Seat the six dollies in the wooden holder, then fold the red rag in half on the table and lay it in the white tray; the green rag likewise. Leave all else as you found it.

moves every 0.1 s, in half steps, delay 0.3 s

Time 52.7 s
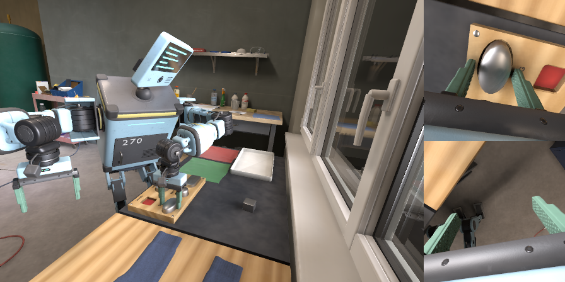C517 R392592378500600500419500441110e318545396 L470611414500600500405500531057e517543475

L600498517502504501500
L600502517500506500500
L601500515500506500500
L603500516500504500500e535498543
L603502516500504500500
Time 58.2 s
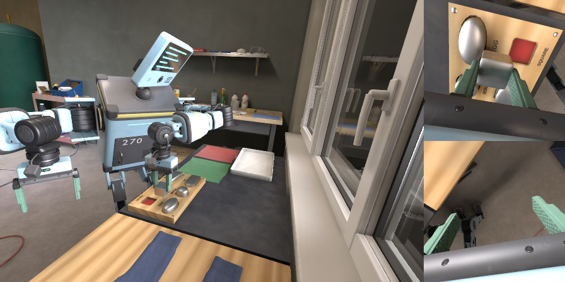C517 R392592378500600500419500441110e318545396 L454601421500600500405500533044e512537472

hold
L500496500
hold
L500498500
L500504500
L499510502
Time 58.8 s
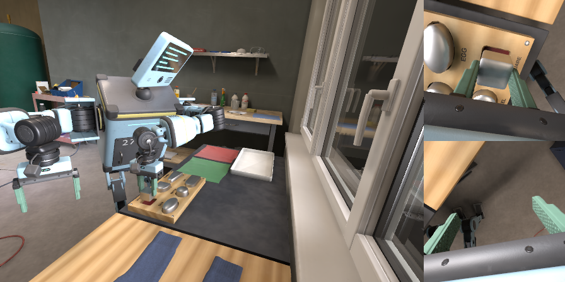C517 R392592378500600500419500441110e318545396 L446606421500600500405500531044e506539468

L499514502
L500514500
L500514500
L500514500
L500512500
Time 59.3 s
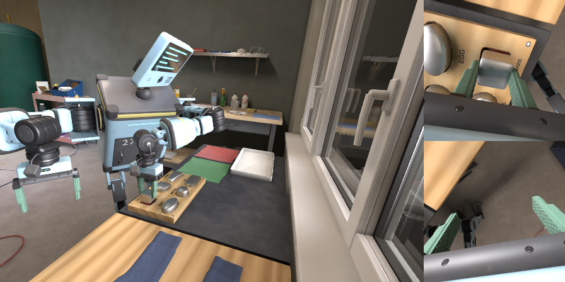C517 R392592378500600500419500441110e318545396 L446609421500600500405500531044e506541468

L500510500
L500506500
hold
hold
L500506500498500499513
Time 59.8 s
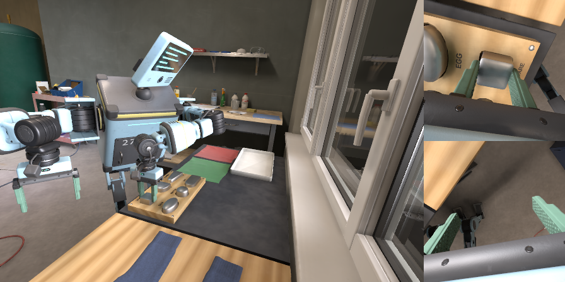C517 R392592378500600500419500441110e318545396 L446612421500600501405500531044e506543468

hold
hold
hold
L502484501
L505456503
R516500503500508500460 L526448506500504500500
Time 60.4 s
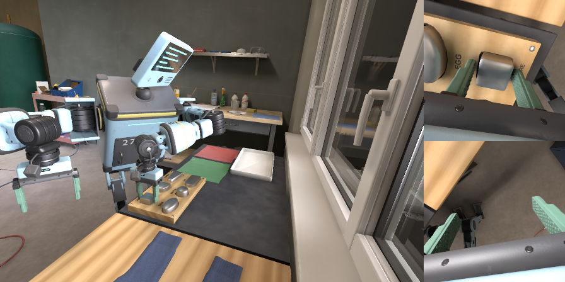C517 R392592378500600500419500441110e318545396 L446613421500600500405500531057e506544468

R546502511500520500460 L555460511502510501500e542476529
R574506518500530500460 L579478516502514501480e556482540
R592508522500540500460 L588490516502516501500e562492547
R599508525500544500460 L589496518500518500500e559502548
R602506527500544500472 L589496518500518500500e557502552
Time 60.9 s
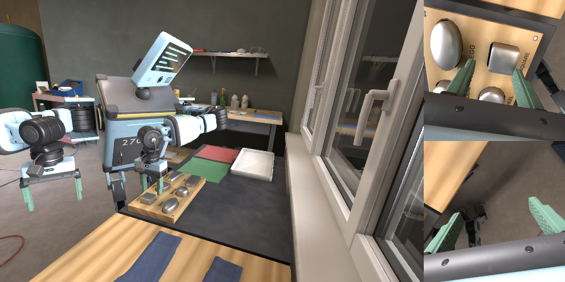C517 R398592380500600500414500449086e325545391 L455603422500600500407500536057e515538474

R601506526500544500500 L587498517502518501500e551502551
R601506524500546500500 L587496517502518501500e545496550
R601508524498546499500 L589496518501516498500
R603508525498546499500 L590496516501516498500
R602506527501544498500 L590498516500518500500
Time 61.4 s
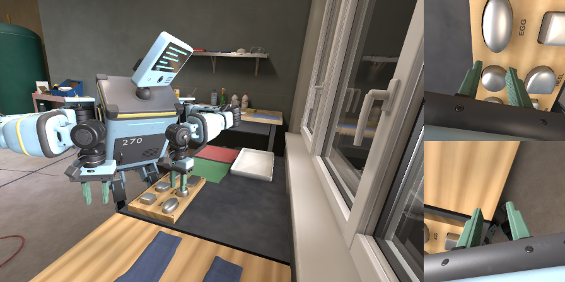C517 R425594387499600500401500487036e352544383 L479602427499600500414499551037e529538488

R601506526501544498500 L589498518500518500500
R601506524498544499500e602498514 L589496518500516500500
R601506524498546499500e601494520 L587496517500516500500e522498546
R601506524500546500500e600496528 L588496516500518500500
R601508526500544500500 L590496516501518498500
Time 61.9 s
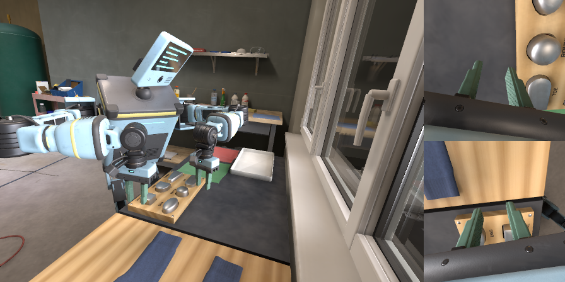C517 R450596393500600501403499525036e375544383 L501602431500600500422500563037e537539499

R601508526498544499500 L589496518501516498500
R601508524499544497500 L587496517500516500500
R593506523499540497500 L582496515500516500500
R577506519500534500500 L569498513500514500500
R552504512500524500500 L547498509500510500500
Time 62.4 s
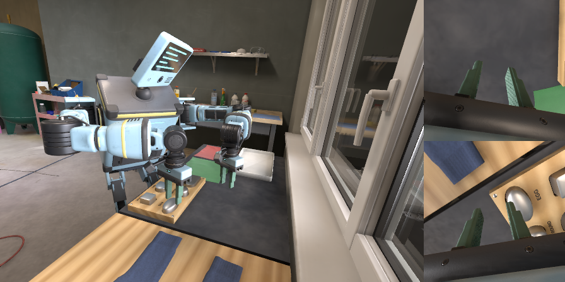C517 R478598400499600500422499563036e402544391 L525601436500600500433500575037e543540511

R522502504 L521498503
hold
L498500499
hold
B499502502
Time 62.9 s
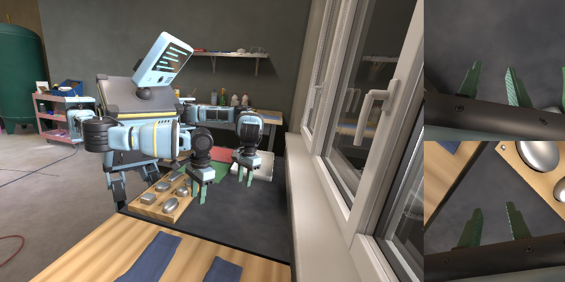C517 R495599404499600501442499581036e419545402 L540600439500600500442500581037e545541516

B495506510
B490511521
B484516533
R500498504498500499500 B479521543
R501498503 B475525552
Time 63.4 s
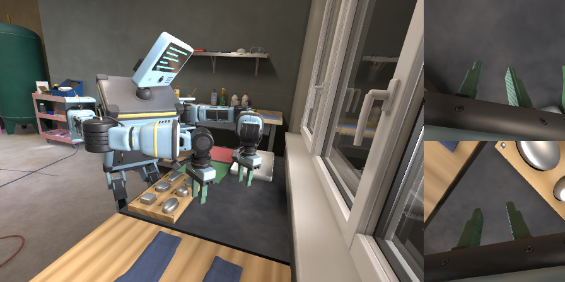C517 R498600407500600501440499580036e423545406 L542600443500600500440500580037e546541524

B471529559
B468531564
B466533568
B466533570
B466533570
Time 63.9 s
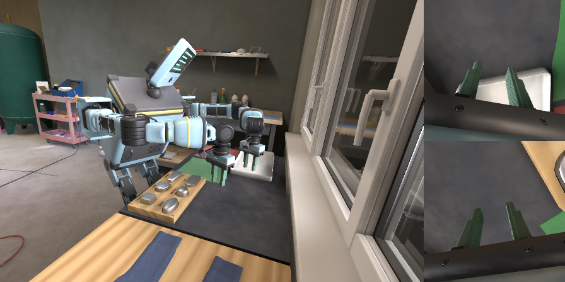C517 R517599440500600500428500569036e442545425 L555600483500600500428500569037e545541560

B466533569
B468531565
B471528559
B475525551
B480521542
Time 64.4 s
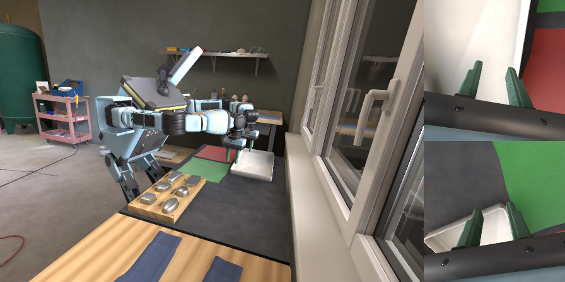C517 R535599498500600500412500548036e466545464 L561600550500600500412500548037e532541622

B485516533
B490510522
B495505510
hold
hold
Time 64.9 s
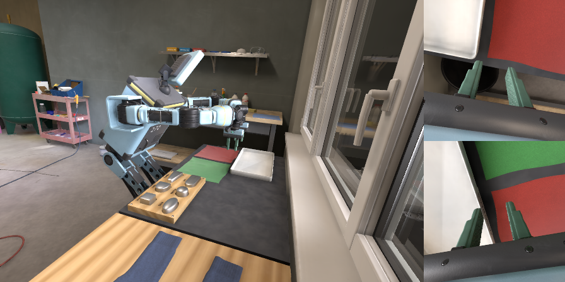C517 R539599543500600500405500530036e478545497 L554600598500600499405500531037e511541664

hold
hold
R496522494500504500500 L502520487500504500497
R494544488501508503500 L506542474501508503500
R494560486501508503500 L506558469501508503500
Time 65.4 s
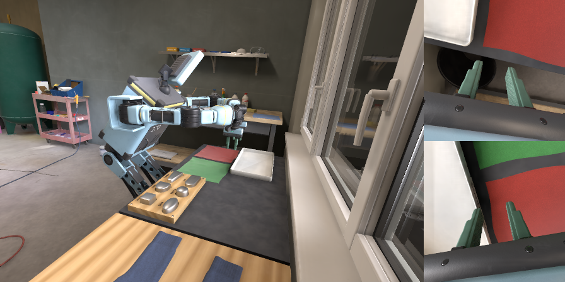C517 R539599545500600500405500530036e478545497 L553600600500600500405500530037e511541665

R495564491501506503500 L505562476502506501500
R495560496 L502560487
R500548500 L502552496
R500536500 L502540501e502512496
R500526500 L499526502
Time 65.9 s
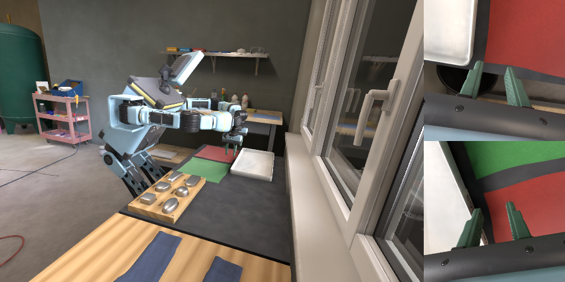C517 R537611542498600501406498535036e478551495 L554611594498600501406498535034e513547658

R500512500 L500510500
R500502500
hold
hold
R496504500 L495506502
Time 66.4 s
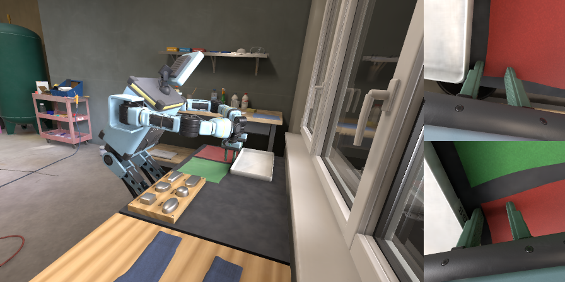C517 R537620542498600501406498535036e478556496 L554620594499600501406499535033e513550657

R492506503500500500488 L489506504500500500490
R487506505 L487506505
R484506506500500500490 L484506506499500502490
R487506505 L487506505500500500490
R489506504500500500490 L487506505
R495506502500500500490
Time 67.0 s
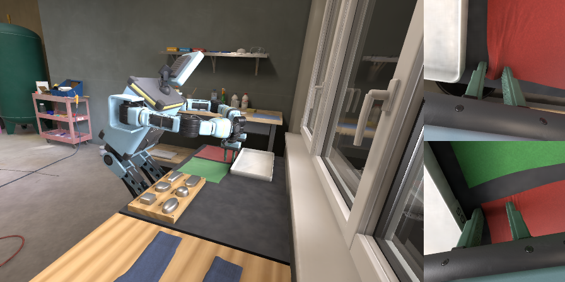C517 R536620543499600501406498535036e477556495 L553620595499600501406499535023e513550658

R498506499500500500490
R501506498500500500497
R503506499500500500495 L496506503501500503493
R501506498500500500494 L496506503501500503493
R503506499498500499495 L502506501500500500495
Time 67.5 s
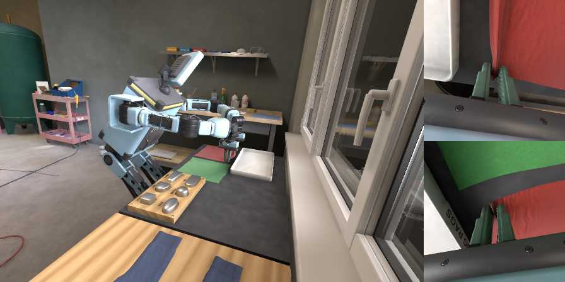C517 R533620544498600501406498535009e477556493 L551620595500600500406499535013e513550660

R504506497
hold
hold
hold
hold
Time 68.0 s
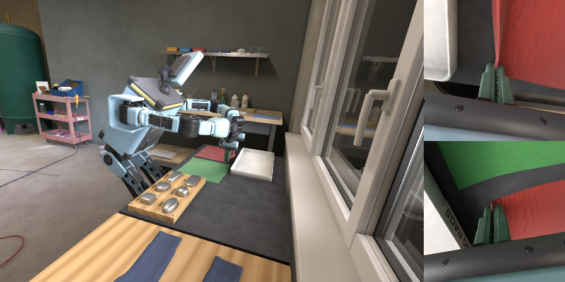C517 R533620544498600501406498535003e477556493 L550620595499600500406498535002e513550660

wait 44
R493474501 L491476505e495480511
R481442507499500497500 L478444509499500497500e490464526
R459424516 L456426517
R436432523499500497500 L435432524
R427436527 L427436527
R422446529 L419446530
R415472530 L414472532e471484555
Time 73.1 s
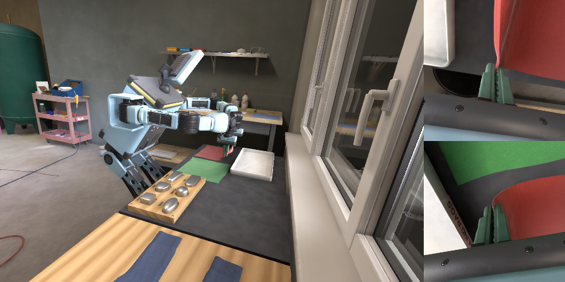C517 R528610546499600500406499535003e476550490 L546610597500600500406500535002e510544666

R411500533 L413502534e470498552
R419534530 L418534532e474514545
R430556526 L427556527e479524534
R440564522 L440564522e484528524
R451556519 L452556517e487524523
